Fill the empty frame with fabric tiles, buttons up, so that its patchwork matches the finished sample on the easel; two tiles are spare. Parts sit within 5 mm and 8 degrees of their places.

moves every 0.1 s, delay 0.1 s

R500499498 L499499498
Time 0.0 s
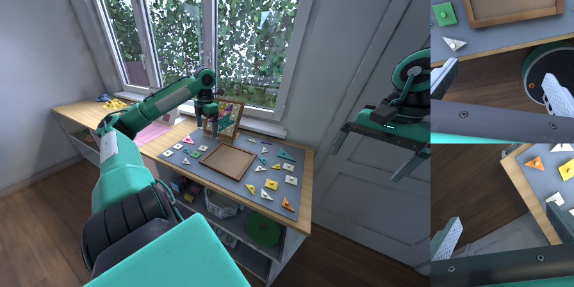C534 R592562322500600500441500581110e616523232 L489577394500600500559500420110e410562366 E554533

R502501493
R506504484
R512508470
R518511455
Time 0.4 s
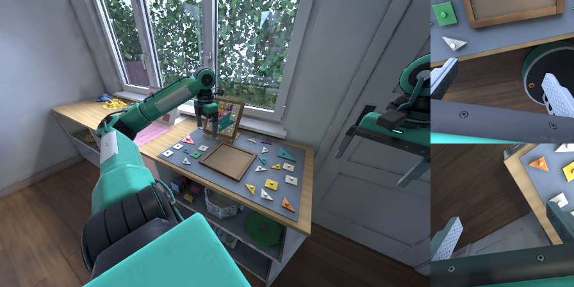C534 R595564315501600500441500581110e620524226 L489577394500600500559500420110e410563365 E554533

R522513446 L500498498
R524515442e524510447
R524516442e520510446
R523516442e517513444
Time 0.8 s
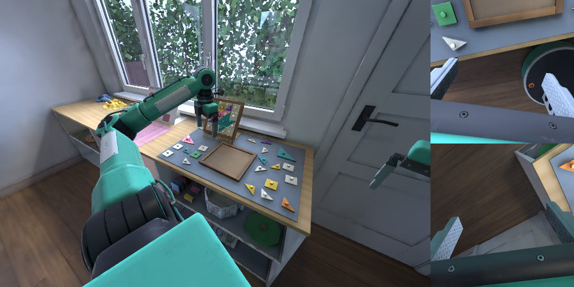C534 R605571292501600501441500581110e631528203 L489577394500600500559500420110e410563366 E554533

R524516442e514515443
R525516441e510516442
R524515441e506518440
R524515441e501518441
